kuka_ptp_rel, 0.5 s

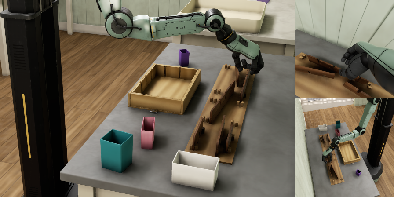R joints -12 13 86 5 -56 22, 679 185 93, 6 34 -94, 100 -8 3, 27, tips 20 33 149, 31 79 150, 8 79 149, -14 48 80. Torso joints 761. Base. Camera 641 -1554 748, -18 89 -42, 98 21 2

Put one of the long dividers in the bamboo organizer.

PTP_REL {A1 -0.10, A2 0.12, A3 -1.27, A4 -0.02, A5 1.16, A6 -0.03}
